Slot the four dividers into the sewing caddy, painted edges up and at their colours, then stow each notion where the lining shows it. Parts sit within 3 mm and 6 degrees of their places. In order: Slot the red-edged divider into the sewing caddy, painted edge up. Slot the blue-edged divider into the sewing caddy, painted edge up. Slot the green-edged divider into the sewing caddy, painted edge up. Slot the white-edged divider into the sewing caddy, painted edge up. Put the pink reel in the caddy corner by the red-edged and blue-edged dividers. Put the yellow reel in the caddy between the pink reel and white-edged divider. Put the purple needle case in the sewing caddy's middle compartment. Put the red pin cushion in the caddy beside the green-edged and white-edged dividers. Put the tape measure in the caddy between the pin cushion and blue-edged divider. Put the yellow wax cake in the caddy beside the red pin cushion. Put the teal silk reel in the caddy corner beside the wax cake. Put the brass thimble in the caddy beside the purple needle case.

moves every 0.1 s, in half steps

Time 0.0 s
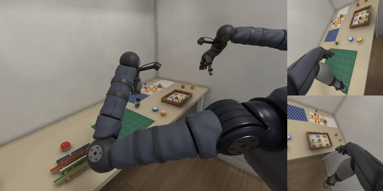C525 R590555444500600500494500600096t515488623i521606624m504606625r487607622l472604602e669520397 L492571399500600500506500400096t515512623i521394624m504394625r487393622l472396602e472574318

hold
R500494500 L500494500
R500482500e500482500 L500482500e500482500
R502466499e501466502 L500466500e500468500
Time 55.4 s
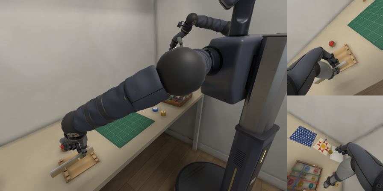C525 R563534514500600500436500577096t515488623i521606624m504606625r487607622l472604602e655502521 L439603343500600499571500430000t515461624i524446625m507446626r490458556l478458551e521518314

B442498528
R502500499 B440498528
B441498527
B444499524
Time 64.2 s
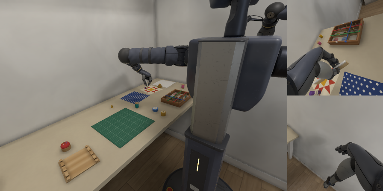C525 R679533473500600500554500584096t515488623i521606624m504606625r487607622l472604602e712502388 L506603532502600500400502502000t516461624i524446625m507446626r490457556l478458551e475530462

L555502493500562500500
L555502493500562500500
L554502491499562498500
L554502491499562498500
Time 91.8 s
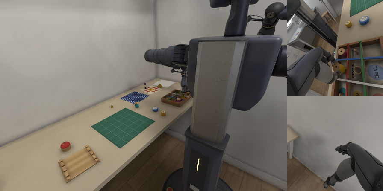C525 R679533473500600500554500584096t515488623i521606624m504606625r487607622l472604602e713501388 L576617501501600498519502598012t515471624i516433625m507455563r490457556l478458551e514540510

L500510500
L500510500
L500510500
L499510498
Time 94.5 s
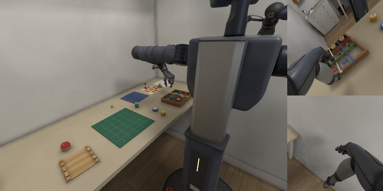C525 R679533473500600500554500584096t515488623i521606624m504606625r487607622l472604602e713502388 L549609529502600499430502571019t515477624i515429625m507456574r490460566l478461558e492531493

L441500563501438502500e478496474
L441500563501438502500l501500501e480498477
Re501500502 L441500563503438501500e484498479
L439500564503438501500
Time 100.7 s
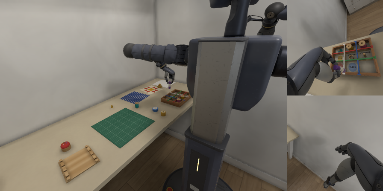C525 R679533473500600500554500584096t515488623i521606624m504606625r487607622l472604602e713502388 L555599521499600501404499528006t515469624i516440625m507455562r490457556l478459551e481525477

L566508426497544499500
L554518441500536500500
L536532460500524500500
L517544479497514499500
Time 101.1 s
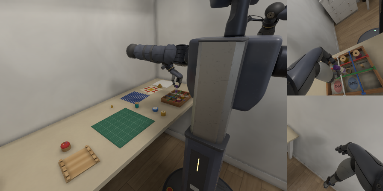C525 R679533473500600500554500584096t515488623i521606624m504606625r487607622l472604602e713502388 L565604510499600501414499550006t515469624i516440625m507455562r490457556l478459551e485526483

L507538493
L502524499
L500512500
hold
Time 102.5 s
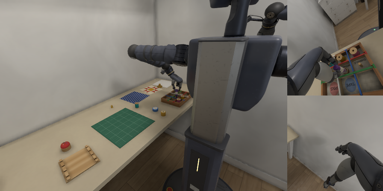C525 R679533473500600500554500584096t515488623i521606624m504606625r487607622l472604602e713502388 L565612509501600501414501551006t515469624i516440625m507455562r490457556l478459551e487528487

L500510500
L500510500
L500510500
L502508499
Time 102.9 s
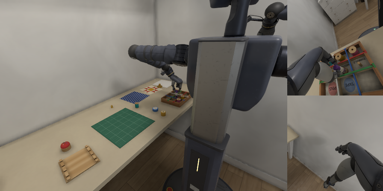C525 R679533473500600500554500584096t515488623i521606624m504606625r487607622l472604602e713502388 L565614509501600501414501551006t515469624i516440625m507455562r490457556l478459551e487528487

L502508499
L500510500
L500510500
L500510500
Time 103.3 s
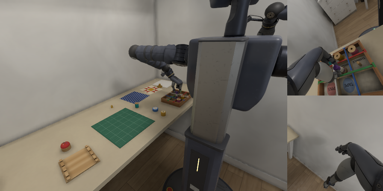C525 R679533473500600500554500584096t515488623i521606624m504606625r487607622l472604602e713502388 L565616509501600501414501551006t515469624i516440625m507455562r490457556l478459551e488529488

L500508500
L499506498
L499502498
hold
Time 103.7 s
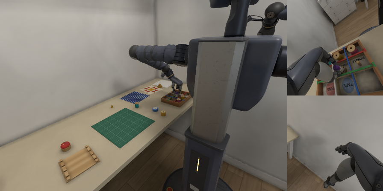C525 R679533473500600500554500584096t515488623i521606624m504606625r487607622l472604602e713502388 L565617509501600501414501551006t515468624i516440625m507455562r490457556l478459551e488529489

hold
L500500500t501492498i501507498
L500498500t500497499i500502499
Lt500501500i500499500
L500496500t500502500i500498500
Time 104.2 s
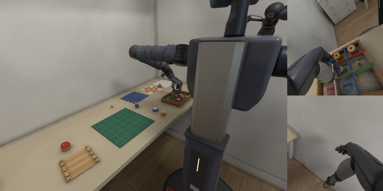C525 R679533473500600500554500584096t515488623i521606624m504606625r487607622l472604602e713502388 L565617509501600501414501551007t515469624i516439625m507455562r490457556l478459551e488529489

L500488500t500503500i500498500
L500478500498500501500t500502500
L500462500t500501500i500498500m500500501
L500452500498500501500t500499500i500498500m500500502r500501502l500501504
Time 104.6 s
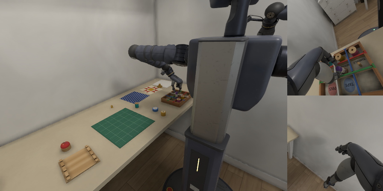C525 R679533473500600500554500584096t515488623i521606624m504606625r487607622l472604602e713502388 L565612509501600500414501551011t515472624i516437625m507455563r490457556l478459551e487528487

L502458499t500500501m500502507r500502506l500501503
L500472500i499499500m500503507r500502504l500502506
Li499499500m499501507r500502506
L500498500r500501505l501501504
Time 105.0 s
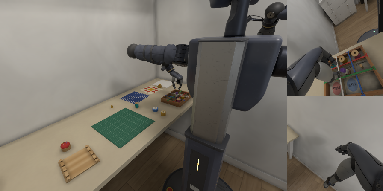C525 R679533473500600500554500584096t515488623i521606624m504606625r487607622l472604602e713502388 L565605509500600500414501551010t515472625i515435625m507457570r490459561l478461557e486527485

Lm499499504r500501505
Lm500500502r500500502l501500502
Lm500500502r500500501
B500500505
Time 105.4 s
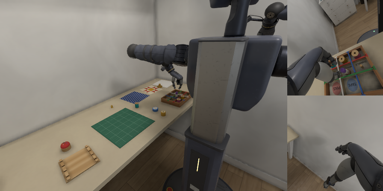C525 R679533473500600500554500584096t515488623i521606624m504606625r487607622l472604602e713502388 L565606509500600500414501551011t515472625i515434625m506457573r490460565l479461559e486527485

B500500513
B500500523
Le496510498 B500500532
R497500502 L497500499m500500501 B500500541
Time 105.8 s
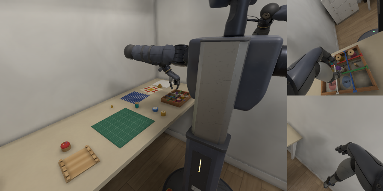C525 R673533479500600500548500587096t515488623i521606624m504606625r487607622l472604602e713502396 L558606508500600500411500546011t515472625i515434625m506457574r490460566l479461560e480528478

B500500549
B500500556
B499500561
B499500567
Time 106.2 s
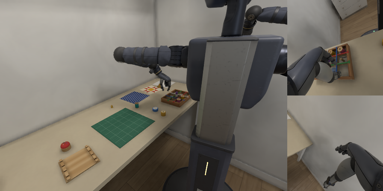C525 R657534492500600500533500594096t515488623i521606624m504606625r487607622l472604602e709502418 L538606502500600500405501530011t515472625i515434625m506457574r490460566l479461560e466528459

R497498499 L499498498 B500500572
B500500576
L498500501 B499500577
B499500579
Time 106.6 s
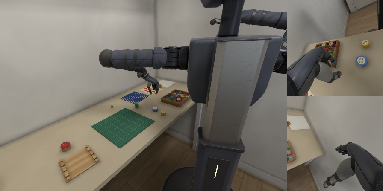C525 R631533506500600500511500599096t515488623i521606624m504606625r487607622l472604602e699502446 L513606488501600500400501508011t515472625i515434625m506457574r490460566l479461560e453528430

B499500580
B499500580
B499500578
B499500575
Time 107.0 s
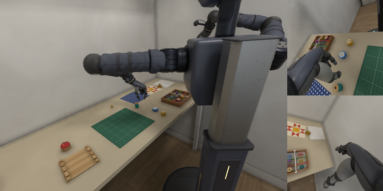C525 R601533514500600500486500599096t515488623i521606624m504606625r487607622l472604602e682502472 L491605467501600500401501483011t515472625i515434625m506457574r490460566l479461560e447528397

B499501570
B499501565
B499501559
B499501553
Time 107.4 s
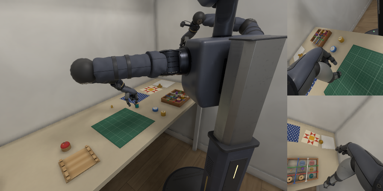C525 R575533514500600500466500594096t515488623i521606624m504606625r487607622l472604602e663502490 L477605447501600500407501463011t515472625i515434625m506457574r490460566l479461560e448528368

R503500501 B500501545
B500501537
R503500501 B499501528
B499501519
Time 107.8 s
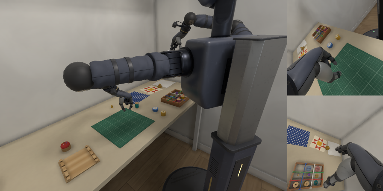C525 R560533513500600500455500589096t515488623i521606624m504606625r487607622l472604602e651502498 L471606433501600500412501453011t515472625i515434625m506457574r490460566l479461560e452528352

L503498501 B499501510
R503500501 L502500503
L502500503
hold
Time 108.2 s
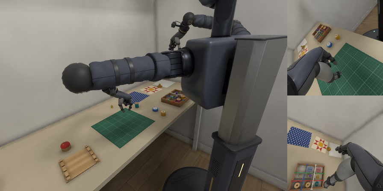C525 R559533512500600500454500589096t515488623i521606624m504606625r487607622l472604602e649502499 L471605432501600500413501451011t515472625i515434625m506457574r490460566l479461560e452528350

hold
hold
L500486500 B500500500
L500468500
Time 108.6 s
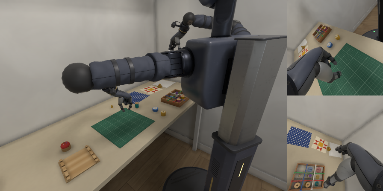C525 R559533512500600500454500589096t515488623i521606624m504606625r487607622l472604602e649502499 L471603432501600500413501451011t515472625i515434625m506457574r490460566l479461560e453528350

L502450499
L502440499
L500448500498500501500
L500466500
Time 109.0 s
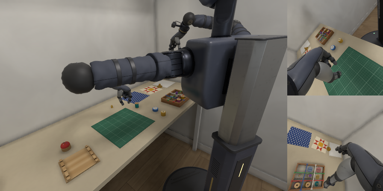C525 R559533512500600500454500589096t515488623i521606624m504606625r487607622l472604602e649502499 L471592431500600500413500451011t515472625i515434625m506457574r490460566l479461560e454527347

L500484500500500500500
hold
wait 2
L497500499
L482502498500496500500
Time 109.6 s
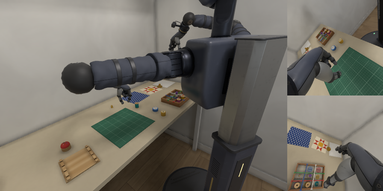C525 R559533512500600500454500589096t515488623i521606624m504606625r487607622l472604602e649502499 L470591431500600500413500451011t515472625i515434625m506457574r490460566l479461560e454527346

L456504491497486499500
L428506480497478499500
L403506468499472498500
L385504451499468498500
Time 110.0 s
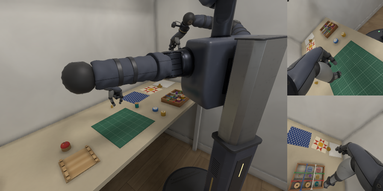C525 R559533512500600500454500589096t515488623i521606624m504606625r487607622l472604602e649502499 L455592428501600499421500438011t515472625i515434625m506457574r490460566l479461560e456526343

L376502438498464501500
L377500425498462501500
L388498416501464502500
L404494415502468503500
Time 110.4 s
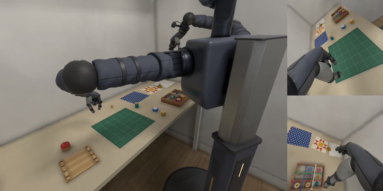C525 R559533512500600500454500589096t515488623i521606624m504606625r487607622l472604602e649502499 L429592412502600499441500419011t515472625i515434625m506457574r490460566l479461560e460524338

L424492423502472503500
L446494442499480503500
L471498466499488503500
L490498488
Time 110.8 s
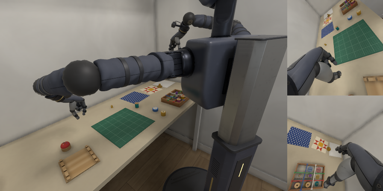C525 R559533512500600500454500589096t515488623i521606624m504606625r487607622l472604602e649502499 L416591399500600500455500411011t515472625i515434625m506457574r490460566l479461560e463523334

hold
hold
hold
L488508493500498500500t500504500i500497500
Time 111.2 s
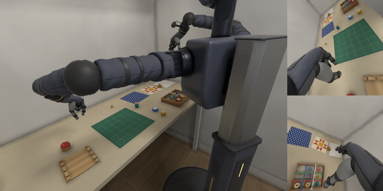C525 R559533512500600500454500589096t515488623i521606624m504606625r487607622l472604602e649502499 L416591399500600500456500410011t515472625i515434625m506457574r490460566l479461560e463523334

L473520484499492498500t500512500i500488500
L450536471499484498500t500518500i500482500
L429550458500478500500
L422558453500476500500
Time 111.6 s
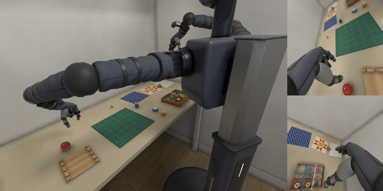C525 R559533512500600500454500589096t515488623i521606624m504606625r487607622l472604602e649502499 L405598392501600500466500406034t515487625i515419626m506457574r490460566l479461560e460526338

L426564455500476500500
L446566468498482501500
L469564482499490503500
L486550493499496503500
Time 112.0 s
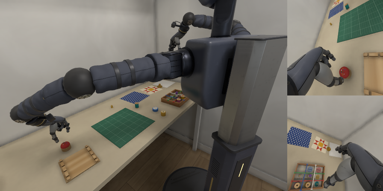C525 R559533512500600500454500589096t515488623i521606624m504606625r487607622l472604602e649502499 L393613385501600500479500402039t515490625i515416625m506457574r490460566l479461560e453532349

L495530496
L499514498
L502504499
hold
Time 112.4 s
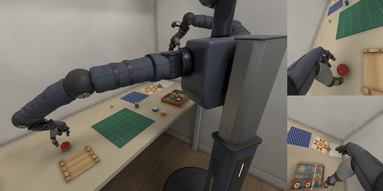C525 R559533512500600500454500589096t515488623i521606624m504606625r487607622l472604602e649502499 L392617385500600500479500402039t515490625i515416625m506457574r490460566l479461560e451533352

hold
hold
Le504508495
hold
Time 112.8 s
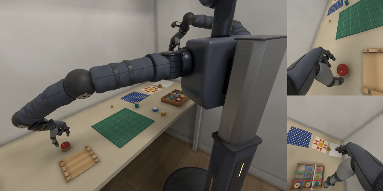C525 R559533512500600500454500589096t515488623i521606624m504606625r487607622l472604602e649502499 L392617385500600500479500402039t515490625i515416625m506457574r490460566l479461560e452533351

Le508514490
Le510520486
Le508522487
Le508520490
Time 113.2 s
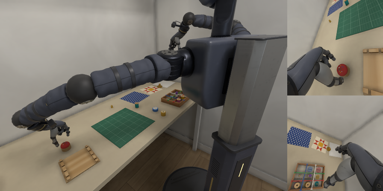C525 R559533512500600500454500589096t515488623i521606624m504606625r487607622l472604602e649502499 L392617385500600500479500402039t515490625i515416625m506457574r490460566l479461560e453537349

Le508524490
Le511524491
Le509526492
Le508528495
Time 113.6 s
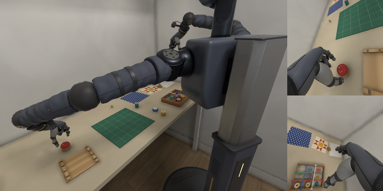C525 R559533512500600500454500589096t515488623i521606624m504606625r487607622l472604602e649502499 L392617385500600500479500402039t515490625i515416625m506457574r490460566l479461560e455543347

Le507530496
Le508528497
Le509530499
Le508530502
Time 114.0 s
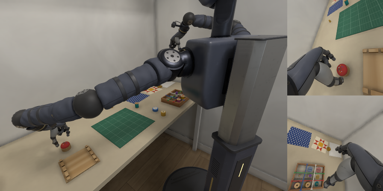C525 R559533512500600500454500589096t515488623i521606624m504606625r487607622l472604602e649502499 L392617385500600500479500402039t515490625i515416625m506457574r490460566l479461560e457549346

Le507532503
Le508532505
Le507532507
Le507530510
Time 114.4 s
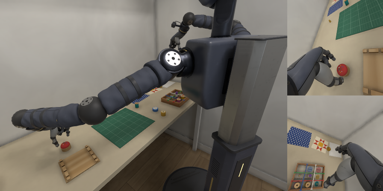C525 R559533512500600500454500589096t515488623i521606624m504606625r487607622l472604602e649502499 L392617385500600500479500402039t515490625i515416625m506457574r490460566l479461560e459556347

Le505530511
Le504530514
L501502502
L501508502e501512509
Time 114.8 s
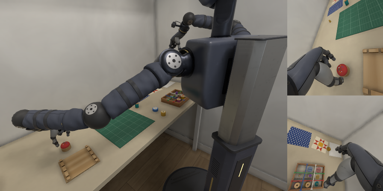C525 R559533512500600500454500589096t515488623i521606624m504606625r487607622l472604602e649502499 L392617385500600500479500402039t515490625i515416625m506457574r490460566l479461560e460562350

L500516500
L500528500
L500534500
L499536503
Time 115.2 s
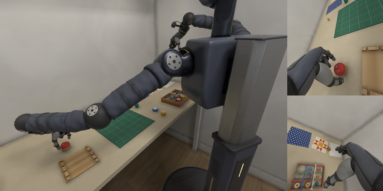C525 R559533512500600500454500589096t515488623i521606624m504606625r487607622l472604602e649502499 L392622385500600500479500402039t515490625i515416625m506457574r490460566l479461560e459564352

L501530502
L500520500
L500510500
hold
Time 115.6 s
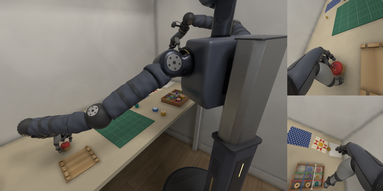C525 R559533512500600500454500589096t515488623i521606624m504606625r487607622l472604602e649502499 L392627385500600500479500402039t515490625i515416625m506457574r490460566l479461560e459565354

hold
hold
Lt500496500i500505500
hold
Lt500496500i500505500
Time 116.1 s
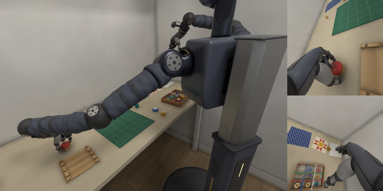C525 R559533512500600500454500589096t515488623i521606624m504606625r487607622l472604602e649502499 L392627385500600500479500402034t515487625i515420625m506457574r490460566l479461560e459566354

Lt500497500i500505500
Lt500497500i500505500
Lt500497500i500505500
Lt500496500i500505500
